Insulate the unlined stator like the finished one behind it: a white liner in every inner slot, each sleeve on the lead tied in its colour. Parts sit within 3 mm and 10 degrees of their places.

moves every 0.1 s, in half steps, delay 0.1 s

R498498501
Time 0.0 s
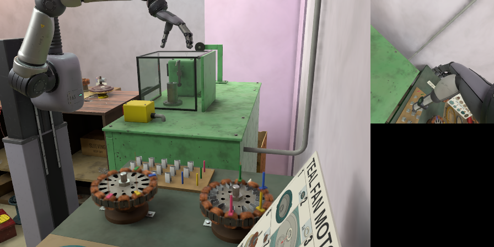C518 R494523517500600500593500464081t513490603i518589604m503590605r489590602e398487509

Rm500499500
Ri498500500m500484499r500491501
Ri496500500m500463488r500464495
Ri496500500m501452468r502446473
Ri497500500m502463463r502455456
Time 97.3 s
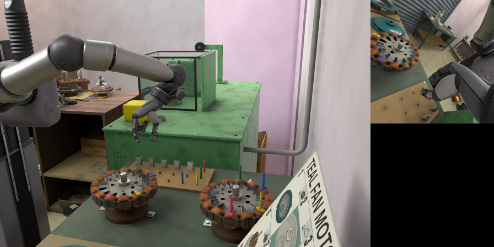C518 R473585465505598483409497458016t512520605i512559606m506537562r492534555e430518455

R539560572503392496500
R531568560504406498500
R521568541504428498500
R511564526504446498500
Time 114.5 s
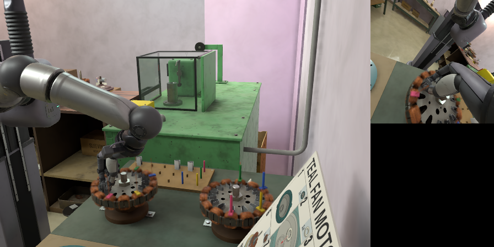C518 R453594412482598492429493571001t512530605i513549605m506537559r492534553e412530419

hold
hold
hold
R498500501t501502499r500500499
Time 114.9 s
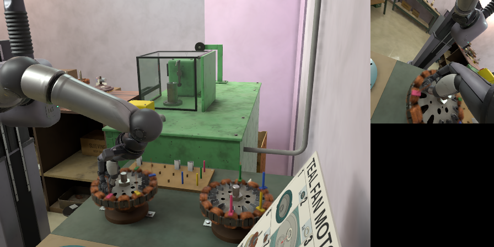C518 R453595413482598492429493571001t512530605i513549605m506537559r492534553e412530419

Rt500501500i500499500
Rt500499500i500501500r500500501
R499500503t500498500i500502500r500500501
Rt500497500i500504500
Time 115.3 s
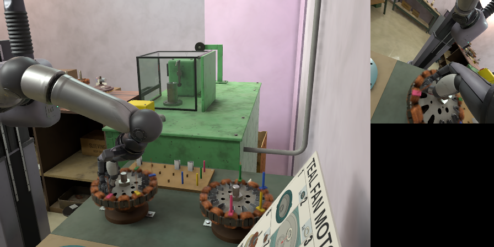C518 R452595412482598492429493571003t512529605i513550606m506537559r492534553e412530419

R499496503t500495500i499505500
R499478503t500492500i499508500m500500501r500500501
R501456506500494500500m500500502
R512428523499476498500r500500502
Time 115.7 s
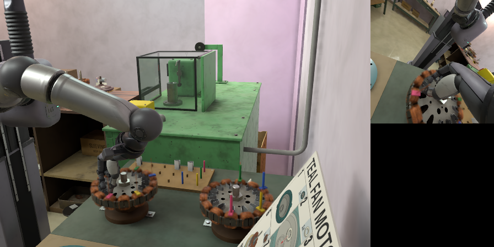C518 R453594413482598492429493570011t512523605i513556605m506537560r492534554e412530419

R526412550499454498500
R548424584499432498500m500500501
R561450610499416498500
R570478623498404496500
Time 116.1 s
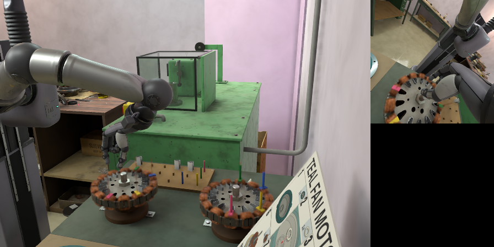C518 R458581421487598487412494548015t512520604i512559605m506537561r492534555e414523424

R572496627498396496500
R571504625500392496500e553482603
R569508624501390497500e542478609
R568512623501388497500e535482603
